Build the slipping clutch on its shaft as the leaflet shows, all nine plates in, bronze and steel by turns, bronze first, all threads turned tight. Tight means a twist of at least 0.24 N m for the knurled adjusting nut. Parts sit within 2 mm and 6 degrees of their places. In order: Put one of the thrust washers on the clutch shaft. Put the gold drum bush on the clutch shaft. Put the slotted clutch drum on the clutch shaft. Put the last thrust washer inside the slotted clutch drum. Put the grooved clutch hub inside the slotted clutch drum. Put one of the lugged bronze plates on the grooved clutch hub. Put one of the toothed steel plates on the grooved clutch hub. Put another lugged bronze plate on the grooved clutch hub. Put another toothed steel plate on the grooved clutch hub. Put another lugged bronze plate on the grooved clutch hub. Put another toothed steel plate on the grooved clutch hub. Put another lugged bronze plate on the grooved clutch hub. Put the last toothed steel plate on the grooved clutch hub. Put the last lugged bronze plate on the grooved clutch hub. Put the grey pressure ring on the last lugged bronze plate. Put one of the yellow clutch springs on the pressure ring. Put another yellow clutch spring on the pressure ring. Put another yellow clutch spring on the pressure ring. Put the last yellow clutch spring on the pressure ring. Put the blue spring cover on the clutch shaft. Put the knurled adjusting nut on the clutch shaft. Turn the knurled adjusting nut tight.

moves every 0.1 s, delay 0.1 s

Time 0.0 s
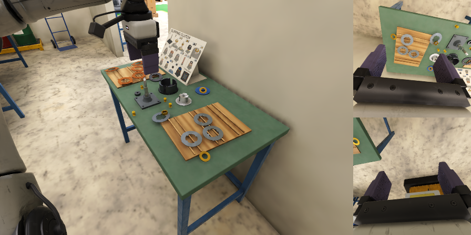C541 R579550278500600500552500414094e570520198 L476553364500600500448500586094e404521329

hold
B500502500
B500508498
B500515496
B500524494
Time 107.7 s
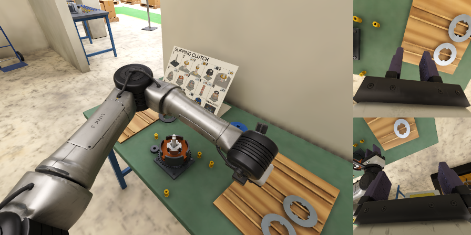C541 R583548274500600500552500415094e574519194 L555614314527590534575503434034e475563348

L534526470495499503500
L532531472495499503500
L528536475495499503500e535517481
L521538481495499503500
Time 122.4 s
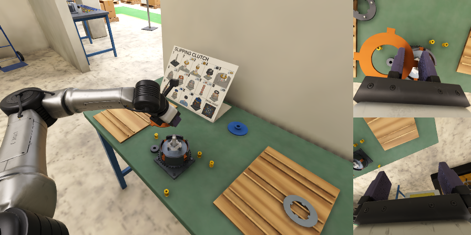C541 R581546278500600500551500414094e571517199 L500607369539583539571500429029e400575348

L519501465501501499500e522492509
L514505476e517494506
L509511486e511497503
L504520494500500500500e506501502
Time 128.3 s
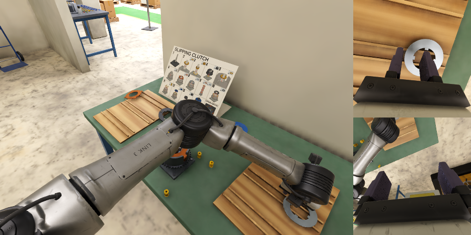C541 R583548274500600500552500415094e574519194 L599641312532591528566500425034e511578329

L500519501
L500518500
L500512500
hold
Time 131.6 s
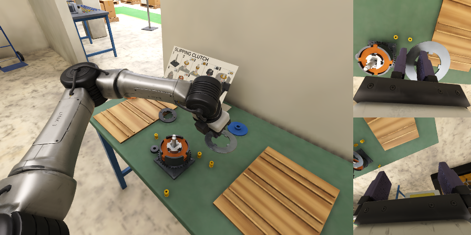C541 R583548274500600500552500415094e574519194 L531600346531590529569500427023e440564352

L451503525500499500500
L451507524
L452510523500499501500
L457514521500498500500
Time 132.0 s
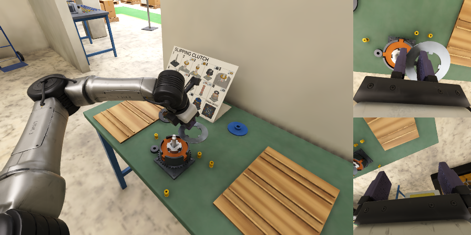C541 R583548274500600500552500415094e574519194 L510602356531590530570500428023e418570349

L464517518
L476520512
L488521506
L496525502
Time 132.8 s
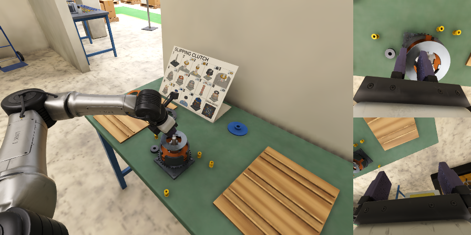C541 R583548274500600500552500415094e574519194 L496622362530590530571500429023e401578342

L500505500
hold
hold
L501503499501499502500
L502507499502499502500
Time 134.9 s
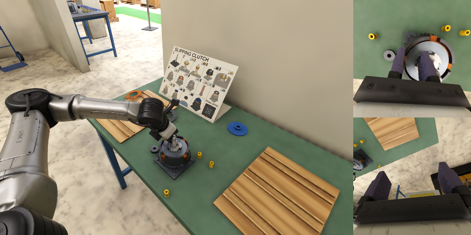C541 R583548274500600500552500415094e574519194 L496627363528591532571503430029e402578342

L499499501
L498496501
L498489501
L499483501
L500476501
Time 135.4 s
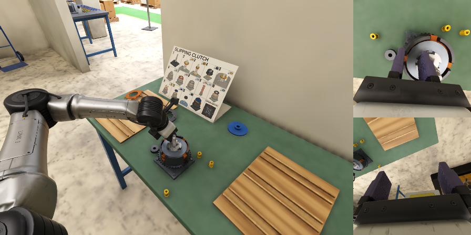C541 R583548274500600500552500415094e574519194 L496624363527591532571503430029e402577342

L500472501
L499475502501498499500
L497483507501496498500
L491493517501492497500
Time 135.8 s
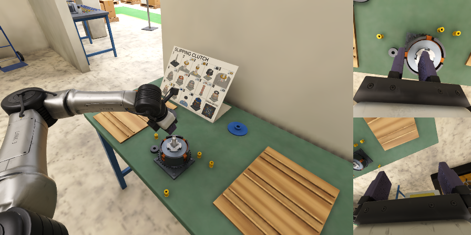C541 R583548274500600500552500415094e574519194 L495615363528590533572503431029e401577342

Re500500499 L485502527502488496500e490507494
L480506537503487496500
L477507543503487495500
L474509547503486496500
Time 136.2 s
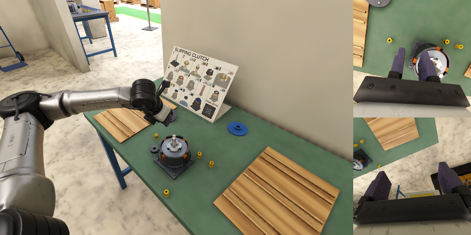C541 R583548274500600500552500415094e574519194 L490614374527588539581501442029e398579339

L473509549503486496500
L474508548503487496500
L473509549504487496500
L473509548505486496500
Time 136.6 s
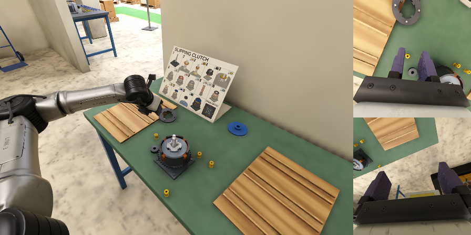C541 R583548274500600500552500415094e574519194 L478618396524584548592497461029e394580337

L473509548505486497500e503502501
L473509548504487497500e506502504
L474509549504487497500
L473510549505486497500
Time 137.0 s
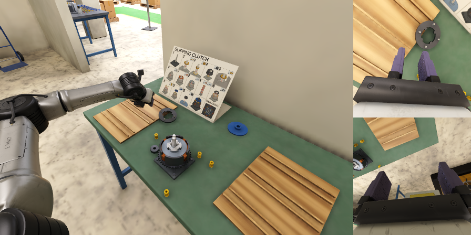C541 R583548274500600500552500415094e574519194 L468621414518581556597495477029e395580338

L473510548505486497500
L474511547505487497500
L474512547505487498500
L475512545506486498500
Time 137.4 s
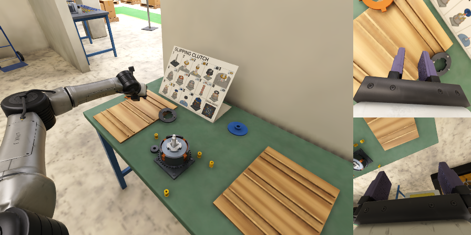C541 R583548274500600500552500415094e574519194 L456625434510577564599491495029e401579341

L478512541506486498500
L483513532505487499500
L488512522505488499500e524499510
L494508511504492499500e514498507
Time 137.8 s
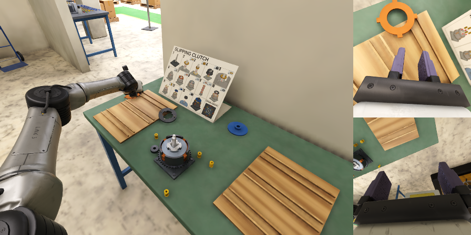C541 R583548274500600500552500415094e574519194 L446631451497571570598488516029e414578348

hold
hold
hold
hold
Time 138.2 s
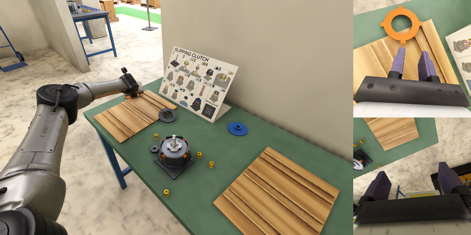C541 R583549274500600500552500415094e574519194 L445633453494569572597487520029e416578348

R500502500e500504500 Le500502500
R500507500e500509500 L500499500e499506500
R500513500e500513500 L500499500e497511499
R500515500e500515500 Le496514499
R500517500e500517500 Le496515499
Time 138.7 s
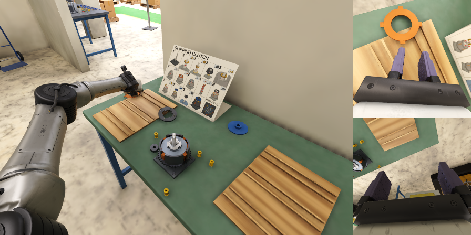C541 R583550274500600500552500415094e574522194 L445631453494569572597487520029e415579348

R500516500e500518500 L500500500e497515499
R500515500e500515500 Le498513499
R500511500e500511500 Le499509499
R500506500e500506500 L500500500
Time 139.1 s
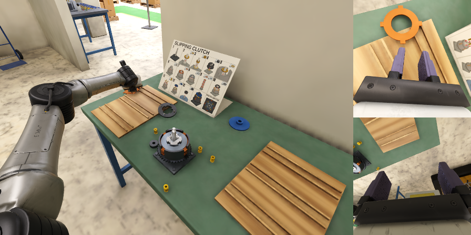C541 R579550278500600500552500414094e570521198 L441624458494569572597487520029e409578352

hold
hold
L500501502500499500500
L496504507501495500500
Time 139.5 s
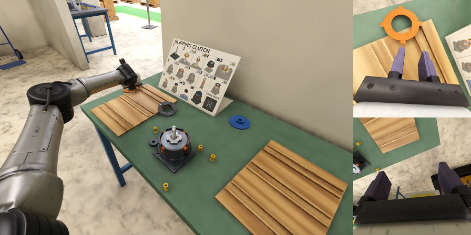C541 R577548277500600500552500415094e568519197 L438621456494569572597487521029e407575350

L492506514503492500500
L488510521503490500500
L486512524503490500500
L487512522504490500500
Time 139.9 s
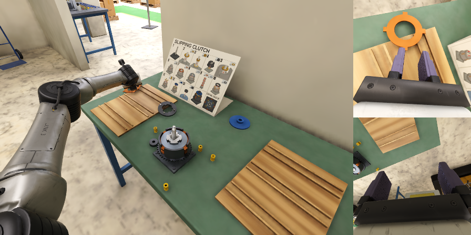C541 R577548277500600500552500415094e568519197 L435625462486567573594486531029e418577353

L490511516504491500500
L494507508503494500500
hold
L499500501
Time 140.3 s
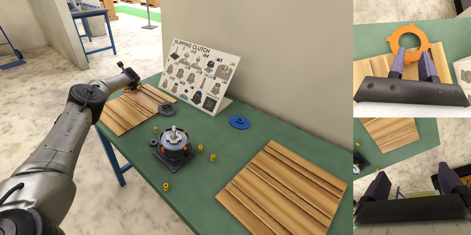C541 R577548276500600500552500415094e568519197 L431628468478563574590484540029e427580355

hold
hold
L500507499
L500514500500500499500
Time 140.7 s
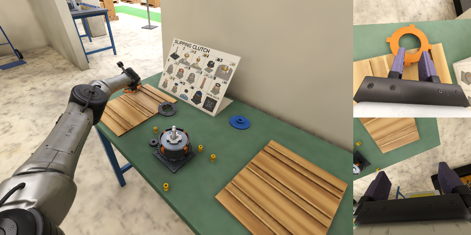C541 R577548277500600500552500415094e568519197 L431628468478563574590484540029e428581355

L500517500
L501516500
L500510500
hold
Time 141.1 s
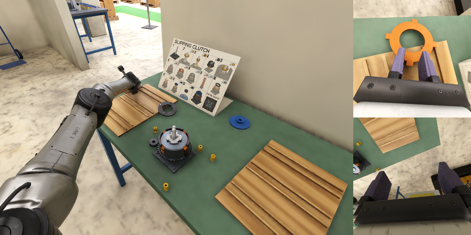C541 R577548277500600500552500415094e568519197 L431635468479564574590483540029e431585355

hold
L500500500500501500477
hold
hold
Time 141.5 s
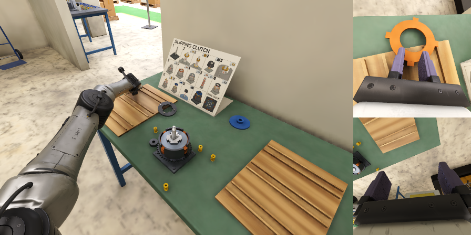C541 R577548277500600500552500415094e568519197 L431635468479563574590483540029e431585355

hold
hold
hold
L500500500500499501500
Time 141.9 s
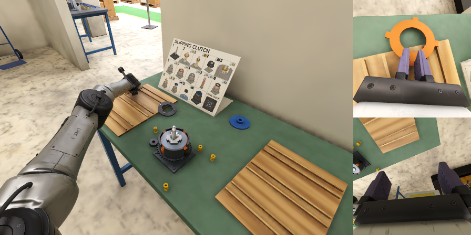C541 R577548277500600500552500415094e568519197 L431635468479563574590483539014e430585355

L501500499504499504500
L501501499507499508500
L501502499509499510500
L501502499509499510500
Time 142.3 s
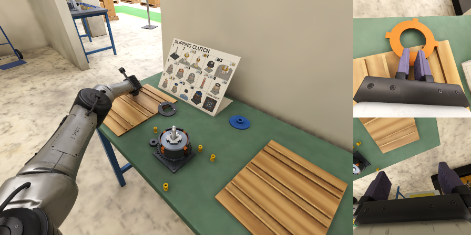C541 R577548277500600500552500415094e568519197 L431635468474557578591488540014e430584355

L502501499506499506500
L501500499
L502500498
L504500496
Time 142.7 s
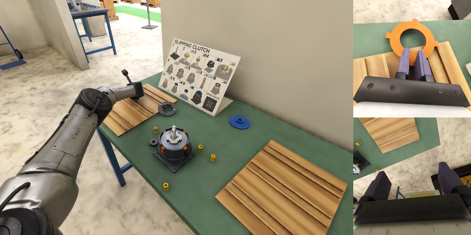C541 R577548277500600500552500415094e568519197 L432636467469549582591491540014e430584355

L508500492e489496499
L511500489
L514500486
L515500485
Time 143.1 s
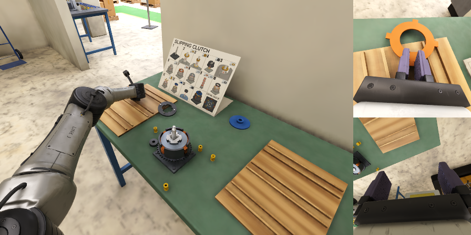C541 R577548277500600500552500415094e568519197 L435636464469549581591491540014e426582355

L517500485
L516500485
L517501484
L517501483
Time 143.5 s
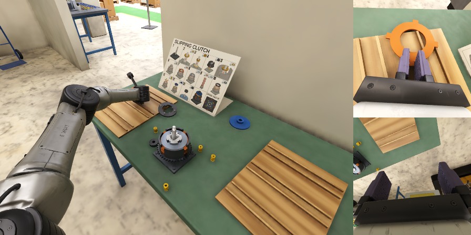C541 R577548277500600500552500415094e568519197 L442635458468549581591492540014e421580354

L518501483
L518501483
L517501484
L517501484
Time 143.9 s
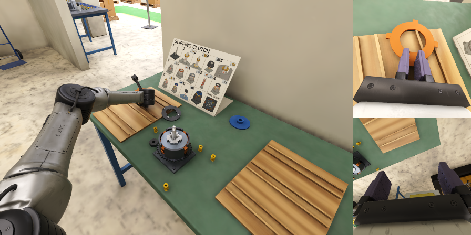C541 R577548277500600500552500415094e568519197 L448635452469549582591491540014e419579353

L516501484
L517501484
L516501484
L517501483
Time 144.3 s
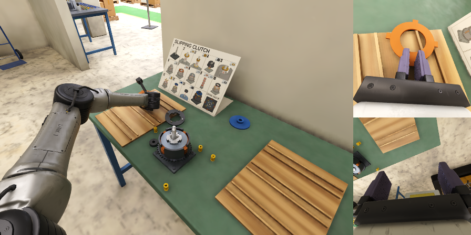C541 R577548277500600500552500415094e568519197 L455635445469549582591491540014e419579353

L517501483
L516501484
L513501488
L509501492e503497501
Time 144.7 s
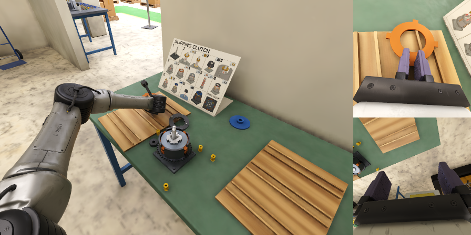C541 R577548277500600500552500415094e568519197 L462635439469549582591491540014e419579353

L505501495e503496501
hold
hold
hold
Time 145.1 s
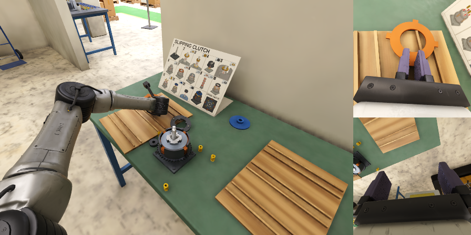C541 R577548277500600500552500415094e568519197 L464636437469548582591491540014e420578354

L501501499500500500512
hold
hold
hold
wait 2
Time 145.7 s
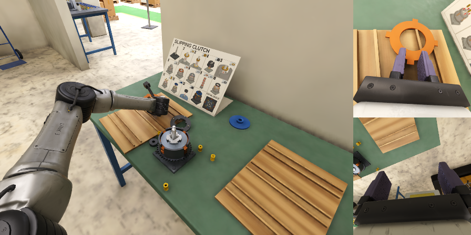C541 R577548276500600500552500415094e568519197 L464636436469549582591491540026e420578354

L499496501
L499489500
L500486502497501499514
L502488506493501497500
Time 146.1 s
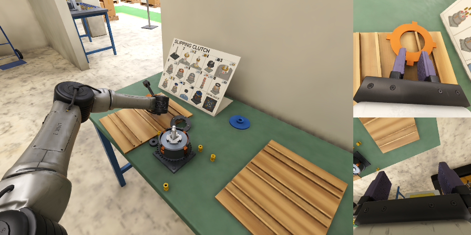C541 R577548277500600500552500415094e568519197 L464633436469549582591491540026e419577354

L503492514489501495500
L505495521486502494500
L506496526485502493500
L507495530485502493500
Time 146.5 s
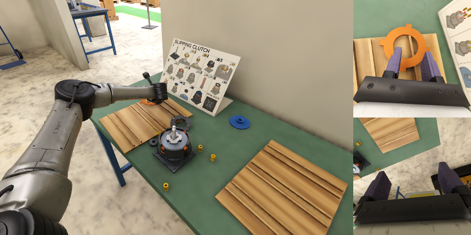C541 R577548277500600500552500415094e568519197 L465630443475564572592492539040e421576354

L507495529485502493500
L507496525485502493500
L505499516488501494500
L503500506494501497500
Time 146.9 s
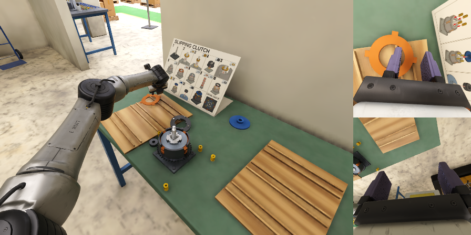C541 R577548277500600500552500415094e568519197 L468628455485581556591490539040e440577356

hold
L499500500
hold
hold
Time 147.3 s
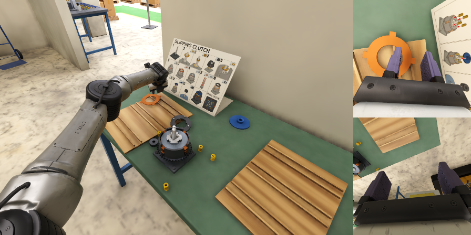C541 R581548277500600500552500415094e572519198 L472628456485582555592490539040e446577357

L500507500499500499500
L499514500498500499500
L499518500
L499517500499500500500
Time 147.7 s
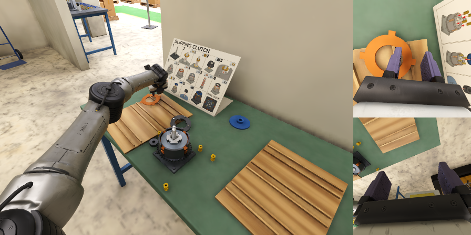C541 R577548277500600500552500415094e568519197 L468633455486583554592490539040e444580356

L500512500
hold
hold
L500500500500500500478
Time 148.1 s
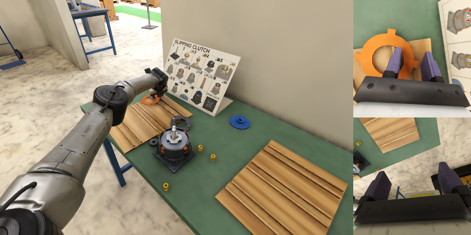C541 R577548277500600500552500415094e568519197 L468636455486584553592491539040e445582356

hold
hold
hold
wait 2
L500499500
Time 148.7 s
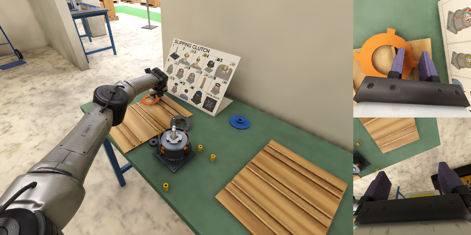C541 R577548277500600500552500415094e568519197 L468636455486584553592490539029e445582356

L500492500
L501482499500502500500
L503472492500507501500
L506468484500512501500
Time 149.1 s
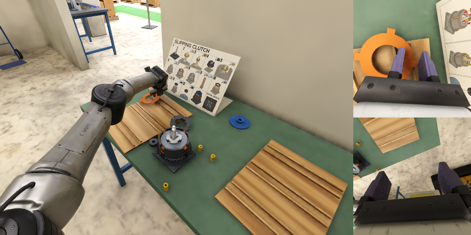C541 R577548277500600500552500415094e568519197 L468631455487584553592490537029e440578356

L509467472500514501500
L512470462500514501500
L515473456500514501500
L516477455499514501500
